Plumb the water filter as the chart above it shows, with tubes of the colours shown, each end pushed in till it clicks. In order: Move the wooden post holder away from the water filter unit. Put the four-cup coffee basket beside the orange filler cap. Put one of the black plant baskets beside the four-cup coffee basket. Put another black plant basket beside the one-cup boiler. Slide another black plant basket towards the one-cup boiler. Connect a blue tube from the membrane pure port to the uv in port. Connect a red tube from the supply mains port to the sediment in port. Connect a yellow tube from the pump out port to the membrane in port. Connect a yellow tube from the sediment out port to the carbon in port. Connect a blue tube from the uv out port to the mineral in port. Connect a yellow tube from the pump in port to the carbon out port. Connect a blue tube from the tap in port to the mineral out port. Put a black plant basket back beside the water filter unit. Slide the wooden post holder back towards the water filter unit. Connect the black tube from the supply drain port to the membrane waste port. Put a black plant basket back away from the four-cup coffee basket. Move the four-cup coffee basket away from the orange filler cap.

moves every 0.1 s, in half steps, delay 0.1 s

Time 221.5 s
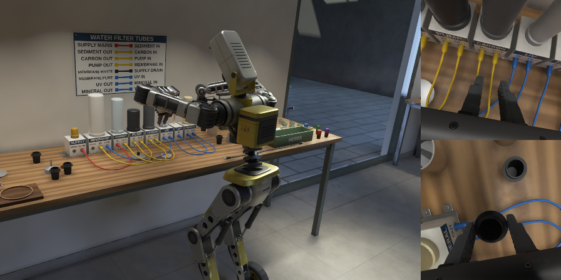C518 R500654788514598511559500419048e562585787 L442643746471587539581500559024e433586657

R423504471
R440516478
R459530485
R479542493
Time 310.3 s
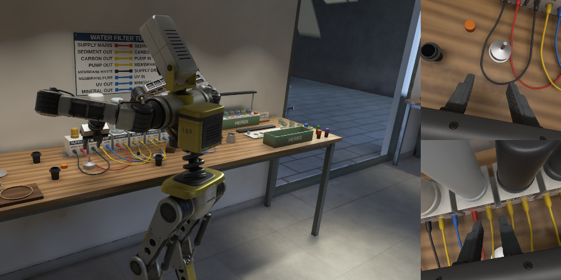C518 R401644730471587540581500559025e482572731 L377646640471587540581500559049e371576552

hold
hold
hold
hold
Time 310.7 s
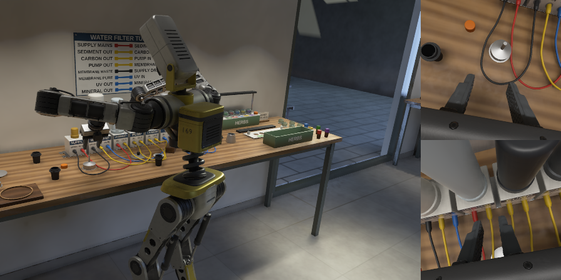C518 R401644730471587540581500559025e482572731 L377646640471587540581500559049e371576552

done
